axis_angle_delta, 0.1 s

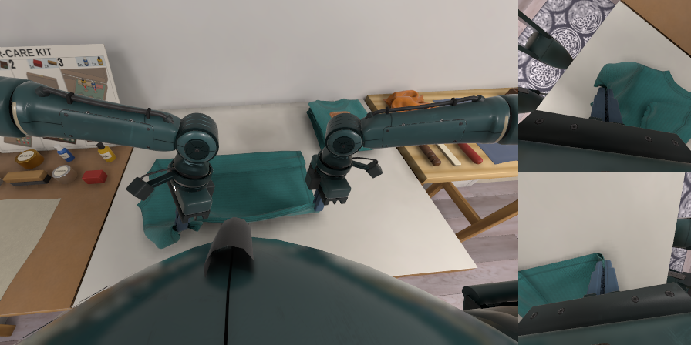R 357 -180 832, -12 4 -99, -99 -3 12, 3. L 315 135 884, -22 35 -91, 91 41 -6, 3. Base. Head -6 52. Camera 104 -7 1300, 62 -6 -78, -10 -100 0

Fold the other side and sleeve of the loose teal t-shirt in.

right position: 0.7 -0.1 0.6; rotation: 0.10 1.00 0.00 2.5; gripper: 0.5
left position: 1.7 0.0 1.3; rotation: 0.53 0.52 -0.67 5.2; gripper: 0.2
